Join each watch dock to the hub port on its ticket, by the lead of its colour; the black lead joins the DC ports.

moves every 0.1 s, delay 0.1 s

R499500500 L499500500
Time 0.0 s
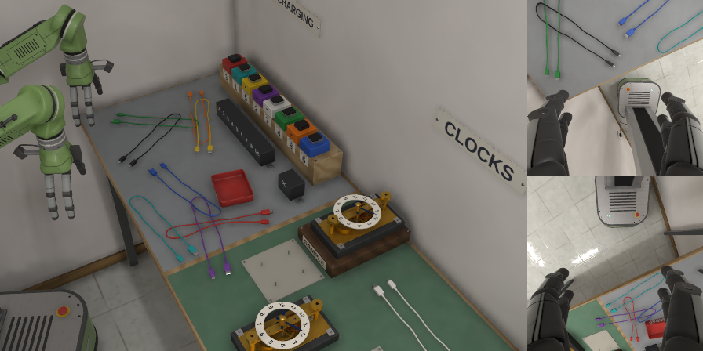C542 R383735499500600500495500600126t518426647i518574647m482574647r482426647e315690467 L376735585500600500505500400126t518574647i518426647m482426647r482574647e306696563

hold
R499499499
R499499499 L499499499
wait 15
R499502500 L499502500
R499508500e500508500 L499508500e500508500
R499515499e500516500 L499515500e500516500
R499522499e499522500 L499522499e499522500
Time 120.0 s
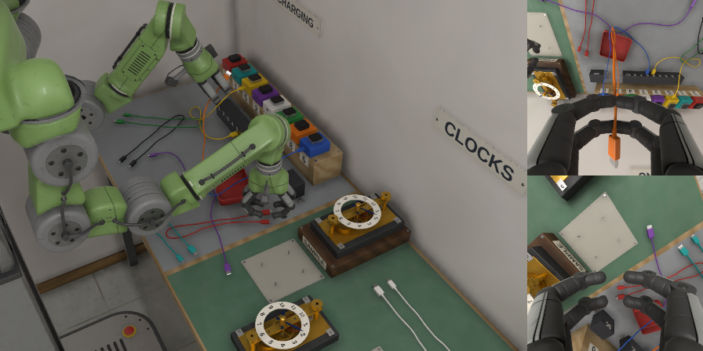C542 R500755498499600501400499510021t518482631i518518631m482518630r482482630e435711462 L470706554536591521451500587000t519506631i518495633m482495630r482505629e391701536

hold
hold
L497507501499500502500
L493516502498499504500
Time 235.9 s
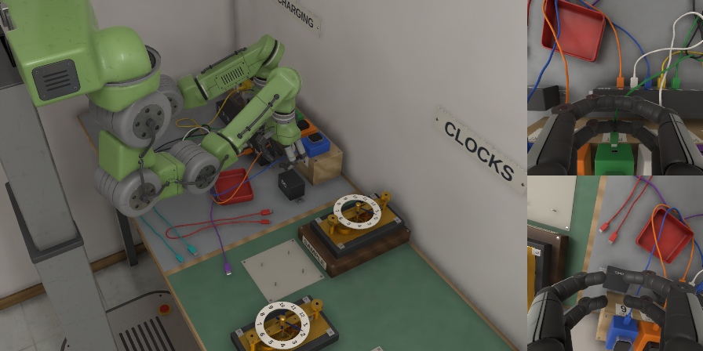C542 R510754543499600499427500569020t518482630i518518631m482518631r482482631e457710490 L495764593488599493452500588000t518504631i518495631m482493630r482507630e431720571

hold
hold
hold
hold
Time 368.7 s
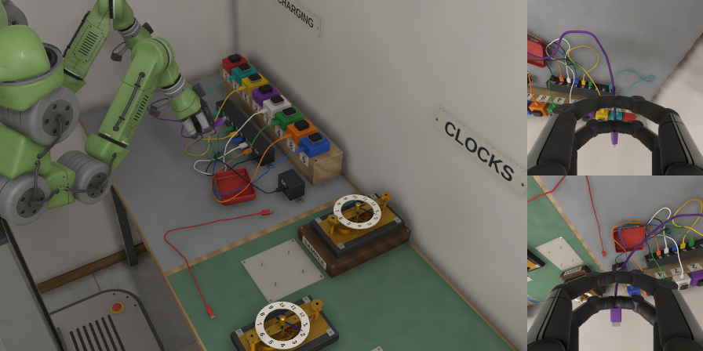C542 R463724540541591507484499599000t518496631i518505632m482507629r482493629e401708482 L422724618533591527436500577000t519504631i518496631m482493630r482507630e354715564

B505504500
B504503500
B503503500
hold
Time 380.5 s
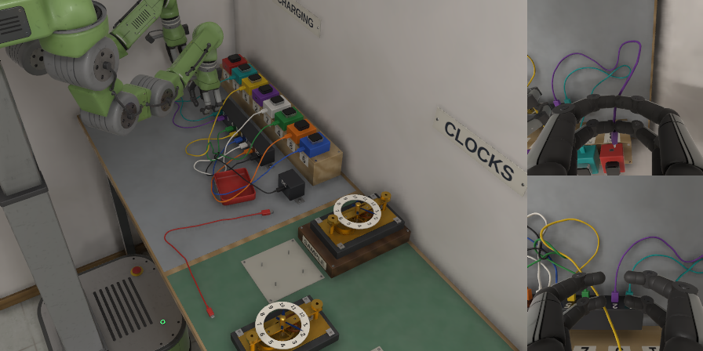C542 R451763625492600499439495579023t518481631i518519630m482519631r482480631e423711552 L430754664515599504473500596000t519504631i518496631m482493630r482508630e367718608

R496452469520461493500 L498495452502536477500
R498462474517466495500 L500495460499531480500
R500472482513473498500 L501496470497524485500
R501478487511476500500 L502499475496520488500
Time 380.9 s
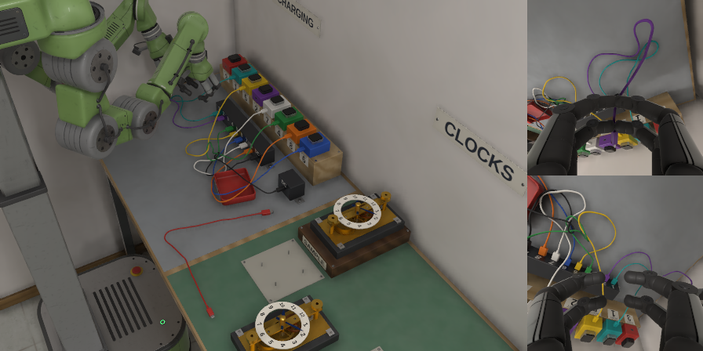C542 R449744614496597523408487537023t518481631i518519630m482519631r482481631e418712536 L430751645543590492520500598000t519504631i518496631m482493630r482508630e355722596

R500479488511477501500e498491481 L502500476496519488500
R497481490512474502500 L501498475495519488500
R494484492514471502500 L500496473494520489500
R492487496515469503500 L500496474493519490500
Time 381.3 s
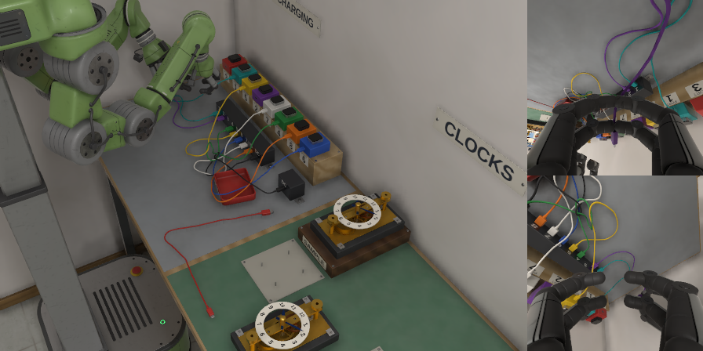C542 R449736610483591537402483498023t518481631i518519630m482519631r482481631e418710529 L431750634553580472547499588000t519504631i518496631m482493630r482508630e355731595

R490495503515468504500 L501497478493516492500
R489502509514469505500 L501498484495512494500
R490506509511476504500 L501499491497507497500
R492505507507484503500
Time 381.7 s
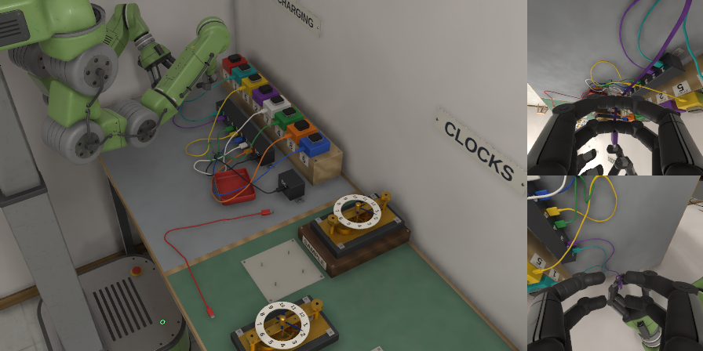C542 R444734612459581542415483451023t518481631i518519630m482519631r482481631e422711531 L431749625554572455565499576000t519504631i518496631m482493630r482508630e357737598

R494503503504492502500 L499499498
hold
Re503506503 Le502506502
hold
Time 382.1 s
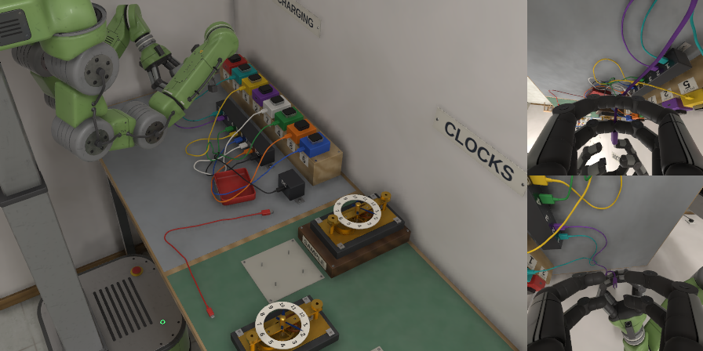C542 R442736614453578541421483441023t518481631i518519630m482519631r482481631e424714533 L431749625553571454565500576000t519504631i518496631m482493630r482508630e357738598

hold
hold
hold
R499500499
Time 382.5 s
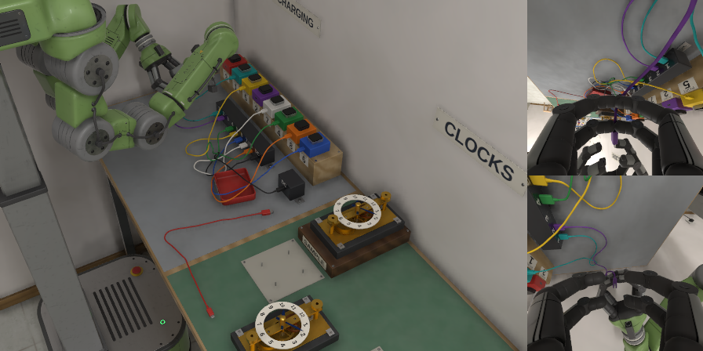C542 R442736614453578541421483442023t518481631i518519630m482519631r482481631e424714533 L431749625553571454565500576000t519504631i518496631m482493630r482508630e357739598

R497502501e501506503 Le500499500
R496505503e501509503
R494509505499499500500e501512505 Le501500501
R491513507e501516506 Le500499501
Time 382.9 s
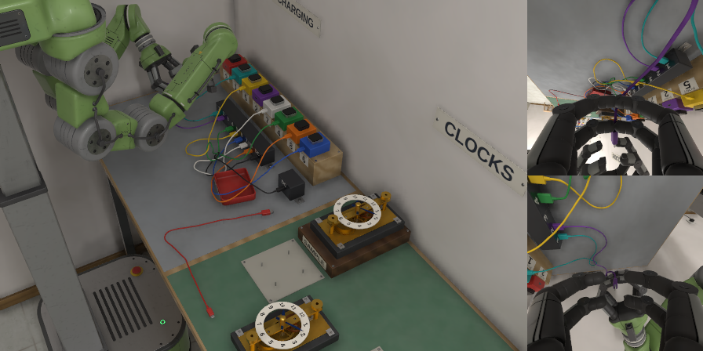C542 R441738615453578541421483442023t518481631i518519630m482519631r482481631e424718535 L431749625553571454565500576000t519504631i518496631m482493630r482508630e357739598

R491513507e500517505 Le500498500
R491512506500500501500
R493508504 L499499499500500499500
R496505502500500500500
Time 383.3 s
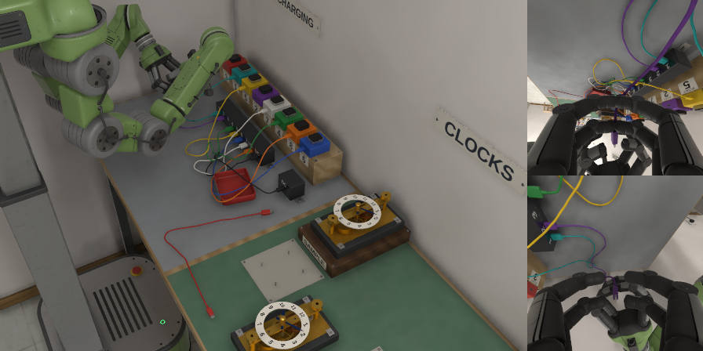C542 R437743618452578540421482441023t518481631i518519630m482519631r482481631e424723536 L431749625553571454565500576000t519504631i518496631m482493630r482508630e357738598

R498502500
Re501505502 Le500499500
hold
hold
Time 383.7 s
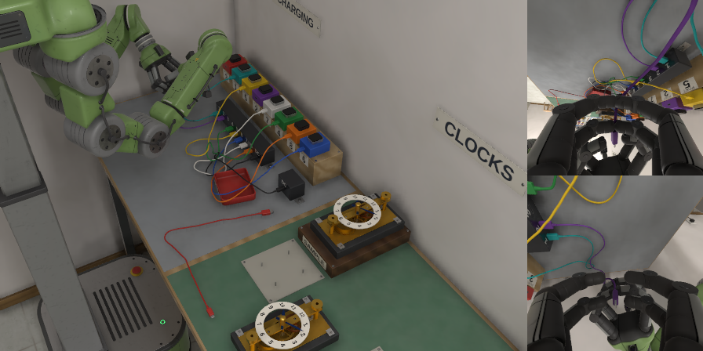C542 R437744619452578540421482441023t518481631i518519630m482519631r482481631e424725537 L431749625553571454565500576000t519504631i518496631m482493630r482508630e357738598

hold
Lt500477479i500534466m500530472r500470472
Lt500480483i500531472m500527478r500473478
Lt500483487i500527478m500523483r500477483
Lt500487490i500522484m500518488r500482488
Lt500490493i500517489m500512492r500488492
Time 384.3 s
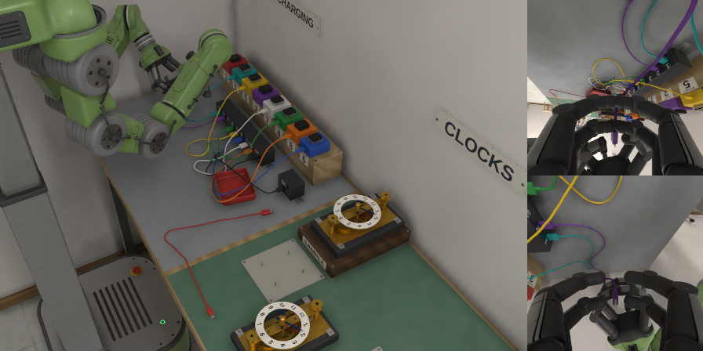C542 R437744619452578540421482441023t518481631i518519630m482519631r482481631e424725537 L431749625554571454565500576000t519505631i518496632m482493630r482507630e357738598

Lt500492495i500514492m500509494r500491494
Lt500493495i500512492m500508495r500492495
Lt500494496i500511493m500506496r500494496
Rt500503500i500498500m500497500r500503500 Li500510494m500505497r500495497
